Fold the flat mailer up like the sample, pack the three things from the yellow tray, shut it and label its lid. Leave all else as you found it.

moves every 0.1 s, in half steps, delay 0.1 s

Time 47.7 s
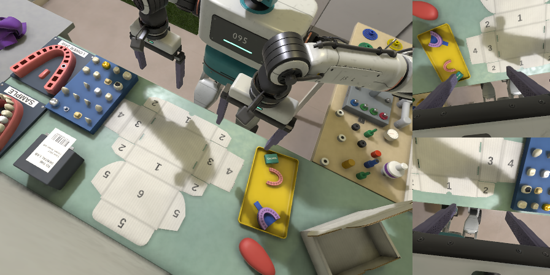C566 R473650370500600500413500549128e423595425 L532630313500600500413500549128e605577322

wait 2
L500502500
R500502500e497492499 Le502492496
Re496488500 Le504486495
Re495486499 Le504482495
Re495484499 Le503482494
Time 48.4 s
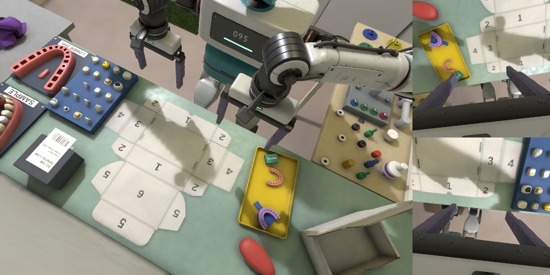C566 R473650370500600500413500549128e422593425 L532630313500600500413500549128e605574321

Re495480499 Le505478493
Re495478499 Le504476491
Re495478499 Le504474491
Re495476499 Le504474491
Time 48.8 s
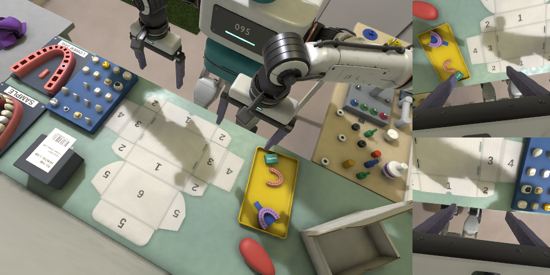C566 R473650370500600500413500549128e421588424 L532630313500600500413500549128e606569319

Re494476497 Le504472491
Re495474496 Le502470492
Re495474496 Le502472492
Re495476496 Le501474490
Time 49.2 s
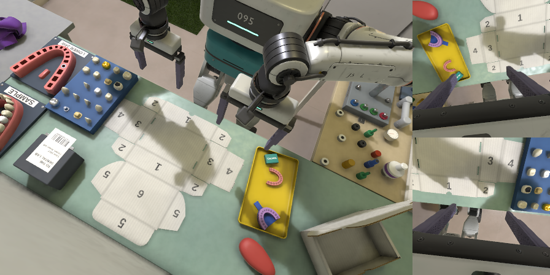C566 R473650370500600500413500549128e420582423 L532631313500600500413500549128e607563318

Re495476496 Le501472490
Re497474495 Le499472491
Re497478495 Le499474494
Re497482495 Le499478494
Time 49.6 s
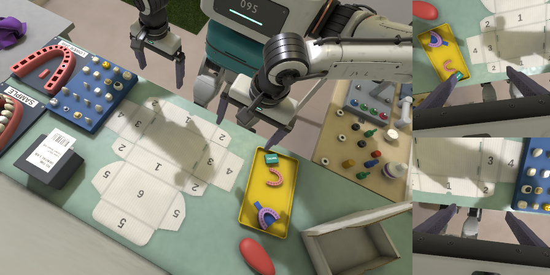C566 R473650370500600500413500549128e419577422 L532631313500600500413500549128e606557316

R500498500e498484497 Le499482494
Re498486497 L500498500e500484496
Le500488496
L500498500
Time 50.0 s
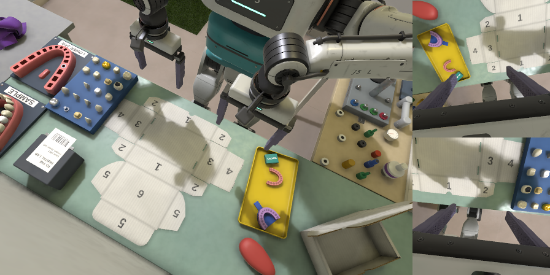C566 R473650370500600500413500549128e418574421 L532630313500600500413500549128e606554314

hold
R500498500
hold
hold
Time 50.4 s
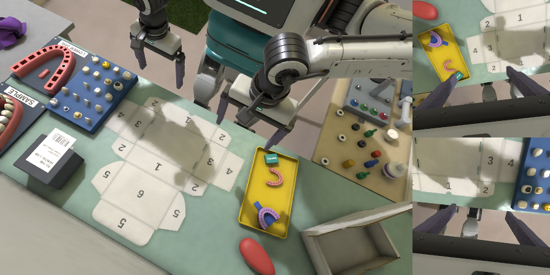C566 R473650370500600500413500549128e418574421 L532631313500600500413500549128e606554314

R497502495500500500460 L498504497500500500460
R476512470501500502460 L489524481499500498460
R452524445501498502460 L481548463499498498460
R437532430501498502500e505512476 L475564450498498497500
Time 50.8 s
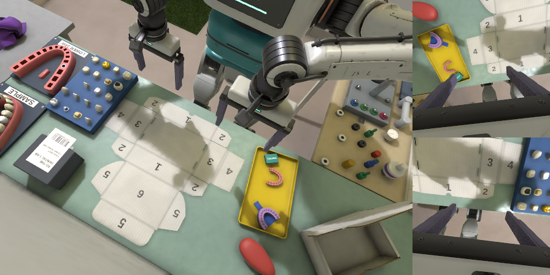C566 R469651366499600501413499549128e418576419 L530634310501600500413501549128e603556313

R434534425500498504460 L472568444
R434532425500498504460 L471568445497498499460
R432534424499498503460 L472570444496498498460e451534487
R431534422499498503460 L472570444496498498460e447534489
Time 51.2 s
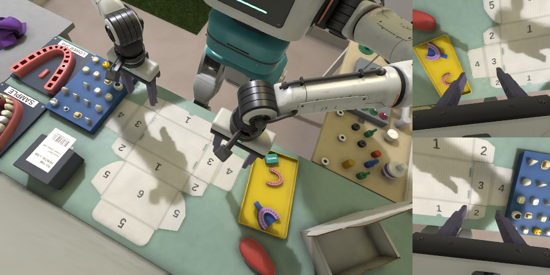C566 R455659350498600502412497547052e420579412 L524649299503600499412503547059e593564309

R432532424500498504460 L471568445498498497460
R434532423500498504476 L472568444497498499471
R435536424500498504500 L473570446497498499500
R443542434 L479570459
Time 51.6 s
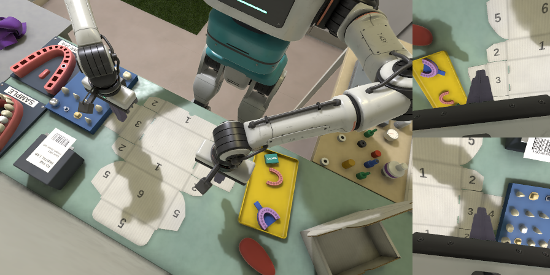C566 R440666334496600504411495546000e425585401 L518664287505600498411506546000e582574307

R453550446498498504500 L485566474497500499500
R473550469 L492554486e478526501
R491544489 L498540497
R500526496 L500520500
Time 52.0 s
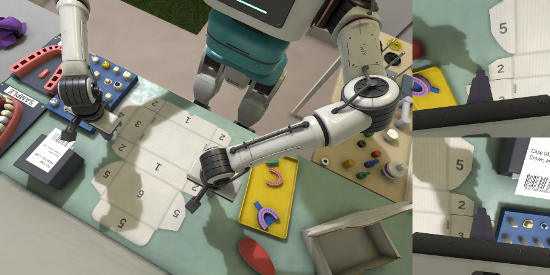C566 R431677325494600504411493545000e428591395 L515677282506600497411507546000e576582307

R502510499
hold
hold
R516504491 L485504506
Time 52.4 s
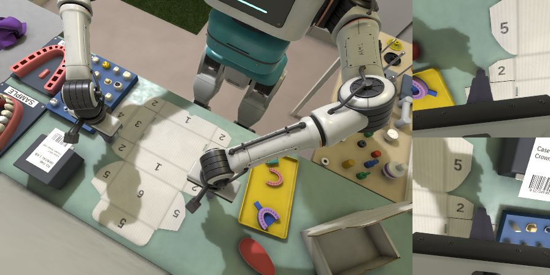C566 R431678325494600503411493545000e428592395 L515678282506600497411507546000e576582307

R528502484 L472502512
R528496484 L477496511
R516488491 L495488503
R518472492498500497500 L498472504502500503500
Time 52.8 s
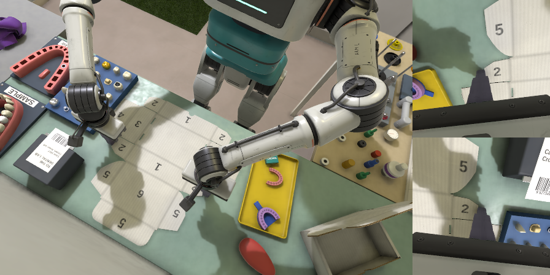C566 R434678323493600504411492545000e430591393 L513678282507600496411508545000e574582308

R520460491497500495500 L492460507504500507500
R523458489496500493500 L484458509
R522470490496500493500e500484500 L483470510503500505500
R503516501495500491500e492504507 L500516500504500507500
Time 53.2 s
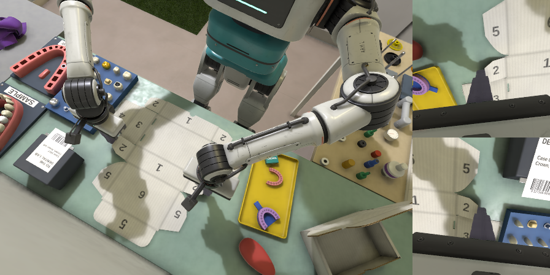C566 R437670321495600502411495546000e430588393 L512670283505600498411505545000e576579307

R483558510497498490500 L520558491505500509500
R488552507498498492500 L515550494504500507500
R502516499 L498514501
R510486497497500499500 L492486507502500503500
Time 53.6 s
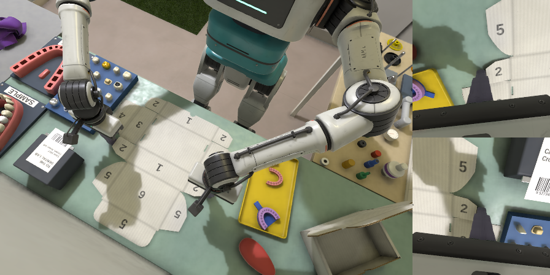C566 R434678322500600500411500545000e428592395 L514678282500600500411500545000e579583306

R511474496498500497500 L491476508502500503500e501484502
R520468491497500490500 L482468508502500508500e505480501
R527466487495500487500 L473464513505502513500e506486499
R538470482492500486500 L463468519509500516500
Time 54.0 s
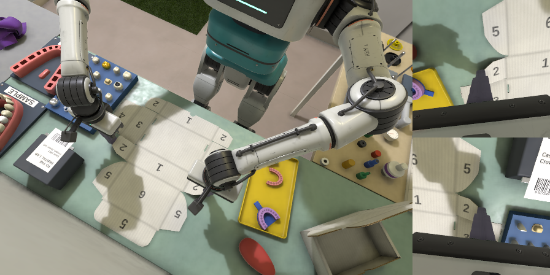C566 R437672321504600498411504546000e428589396 L512672283497600501411496545000e581580306

R547478477491500484500 L456478523510500517500
R552490474491500480500 L448492526510500517500
R548496475493500483500 L451498524507500517500
R550502475496500489500 L448500526
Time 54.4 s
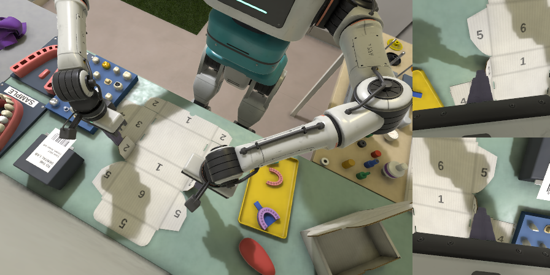C566 R446668317516598492412518545000e428590396 L502668288485598508412483545000e581581306

R552512474 L451512526502500503500
R545528478 L453528523
R534538483 L463540517e464520509
R522540490 L478540510e473520506
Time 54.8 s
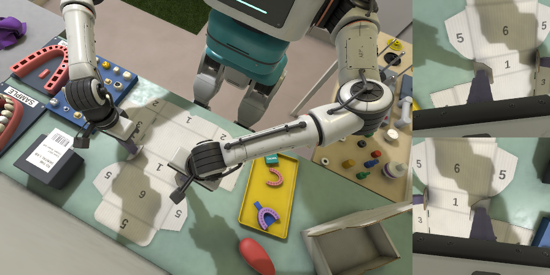C566 R456672312519598491413521545000e432594390 L492672293482598510413479544000e573585308

R509530495 L491530505e490512503
R495496503 L505494497
R482464508 L518464492
R465452516 L534454483
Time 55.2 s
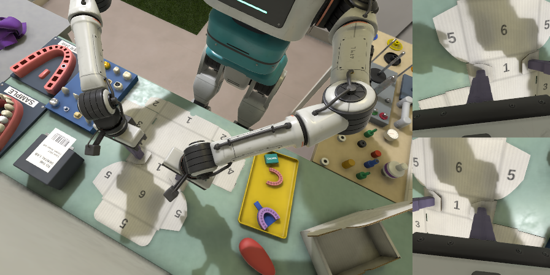C566 R457674311519598491413521545000e431594391 L491674294482598510413479545000e573585307

R456458523 L547462477
R452466533 L554480478498500497500
R460466539501500502500 L559494482495500491500
R502452543e479464535 L566504490496500489500e533478497
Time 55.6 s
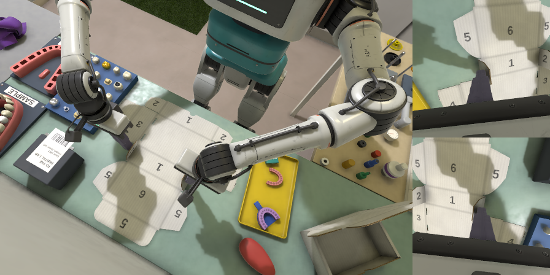C566 R448666317519598490413521545000e426590399 L501668289483598508413481545000e583581306

R547446542502500503500 L572506497495500487500
R580468534 L576510507495500487500
R596504525 L573514513495500487500
R592538518503500501500 L569516515495500487500
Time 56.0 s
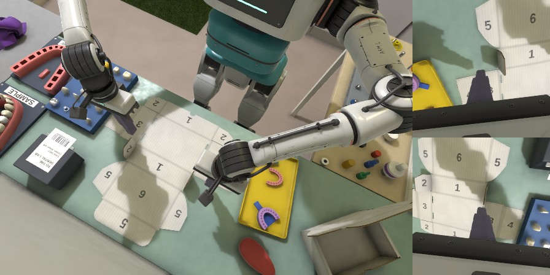C566 R460657325516598491413519545000e425584401 L517670289492600504411491545000e592576305

R579562517 L570516517495500487500
R558574513 L571516519495500487500
R539576507500498500500 L568514518496500489500
R518566503 L562512515496500489500e538506501
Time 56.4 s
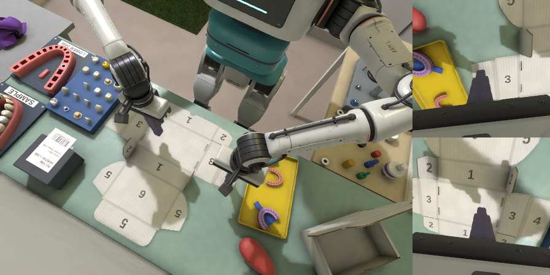C566 R475671328516598492412518545000e427590396 L532673293501600499411501545000e600574305

R507552500500500500500e506516490 L553512511497500490500
R500528500e504508495 L529508506
R498522501 L508502502499500498500
L499502498
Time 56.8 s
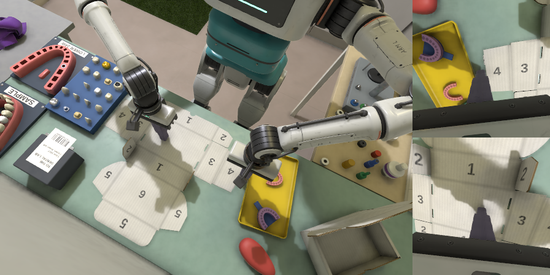C566 R476677328515598492412517544000e428591395 L541675295506600497411506545000e605575306

hold
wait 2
L498502497
hold
L498502497
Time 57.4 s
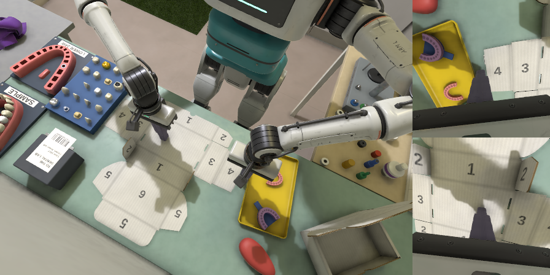C566 R476677328515598492412517544000e428591395 L541675295506600497411507545000e604575306

hold
hold
L498516501
L498528504
L491522505
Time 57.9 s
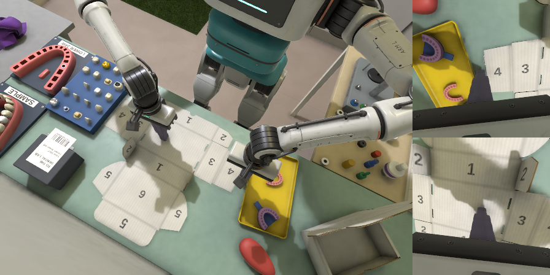C566 R476677328515598492412517545000e428591395 L541677295506600497411507545000e604577305

L485506506
L485498506
L489488504
L485464506
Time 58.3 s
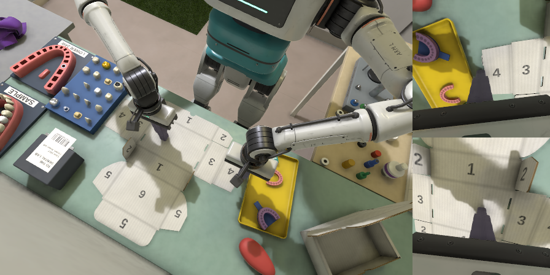C566 R476678328515599492412517545000e428591395 L541678296507600496411508545000e602577305

L479440508
L469426514
L467434515e491466508
L494488501503502505500e509490504
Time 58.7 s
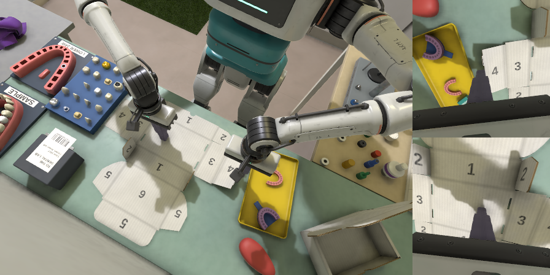C566 R476677328515599492412517545000e428591395 L537665297507600496411508545000e602570307

L522546487505502509500
L528576484506500510500
L517576490505500509500
L502548496
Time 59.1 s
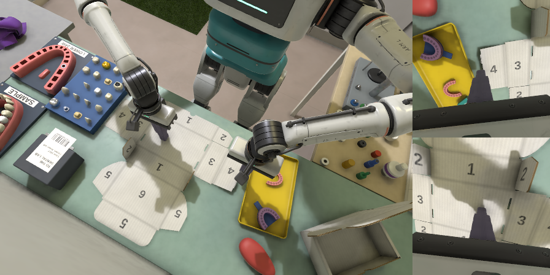C566 R476677328515598492412517545000e428592395 L540674296501600499411502546000e608577306

L490516503501500502500
L484490505
L482476508
L474456511e490476503
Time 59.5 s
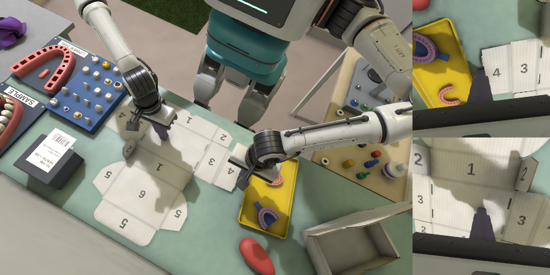C566 R476677328515599492412517545000e428592395 L540676296501600499411501545000e607578305

L465440516e487466505
L456432521504500507500e494472506
L450434522507500512500e501478506
L447444524511500519500e507486505
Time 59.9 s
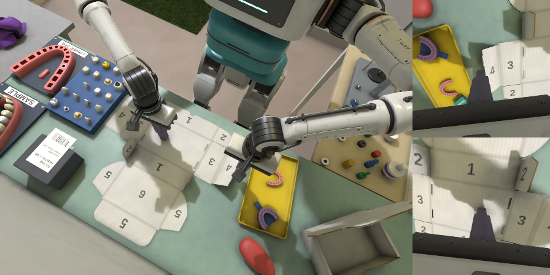C566 R476677328515598492412517545000e428592395 L534663299498600501411498545000e605572307

L440452528512500525500
L427460533512500525500
L416470539512500525500
L410486543511500523500e471510494
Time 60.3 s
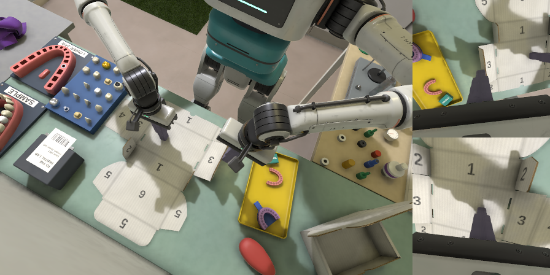C566 R476677328515598492412517545000e428591395 L520653306482598509413479545000e604572306

L408504544510500522500e459514494
L408526544508500514500e440520493
L423536535506500506500e437520495
L482510506500500500500e486502499
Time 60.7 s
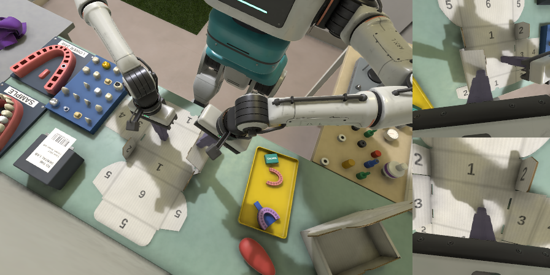C566 R476677328515598492412517545000e428591395 L500655316469594516416466543000e592575305

R498516501 L549480474497500495500e541484504
R496488505503500505500 L588476453494500485500e557476506
R492460514505500509500 L598490450490500478500e549478509
R474460543504500511500 L600508453489500477500e546486508
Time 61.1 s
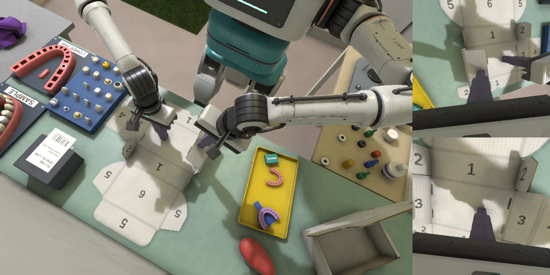C566 R476675329513599493412515545000e428589395 L511652311475596513414472544000e602571306

R455484574505500513500 L601526462490500478500e545494506
R446502589507500512500 L587544491490500478500
R444508590507500512500 L568556525490500478500
R444510590507500512500 L548564555490500478500
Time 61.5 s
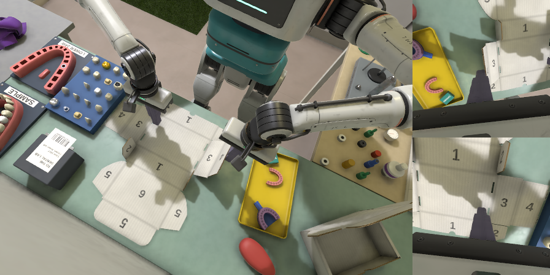C566 R467672345504600497411505545000e421585408 L530659306491599505411489545000e608571307

R447512588507500512500 L532564571491502480500
R450510582507500512500 L523560572493500483500e449500495
R458508571508500509500e484494553 L520552562495500487500
R476504542 L512530537496500493500
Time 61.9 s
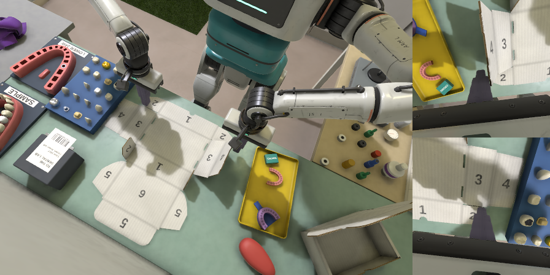C566 R456674363495600501411495545000e416584422 L537672320504600498411505545000e599571306

R492502514
R501502502501500502500
hold
hold
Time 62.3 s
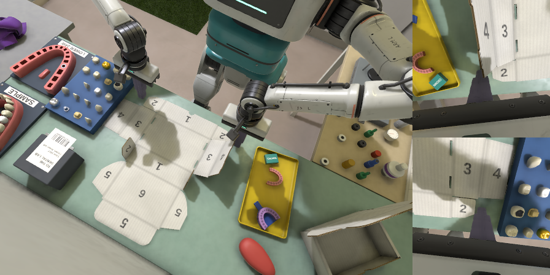C566 R454675367494600503411493545000e416584423 L538675323506600497411507545000e597571306

hold
R499500498
L501502502
hold
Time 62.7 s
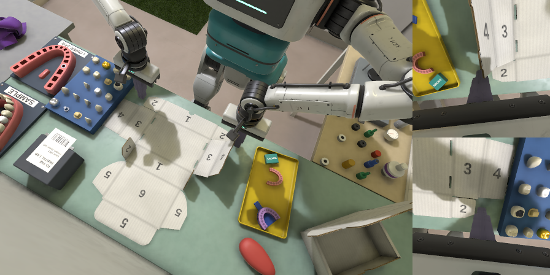C566 R454675367494600503411493545000e416584423 L538675324506600497411507545000e597571306

hold
hold
R502516499500498500500 L490514510499498498500
R505528497500496500500 L479526519
R510522494 L476520519500498500500
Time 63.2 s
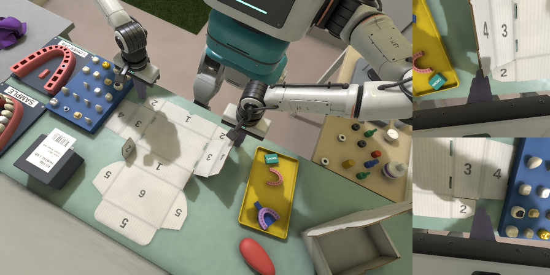C566 R454677366494600503411493544000e416586422 L537677325507600497411507545000e593573306

R517506490 L484504512
R529498486 L503498498
R537490481 L520488491
R544474479497500495500 L522472490503500505500
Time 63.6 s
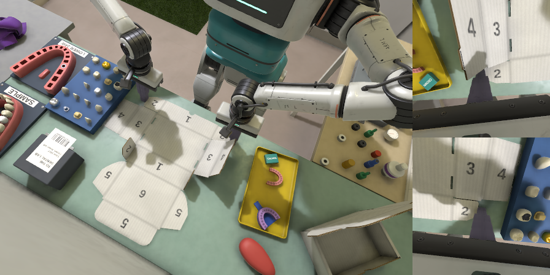C566 R457678365492600504411491544000e418586416 L537678326508600496410509544000e594573306

R542460480496500493500 L513460495504500507500
R535460484495500491500 L496460500504502507500
R523472489 L489474504503502505500
R500516500497498490500 L502516499504500507500e520508498
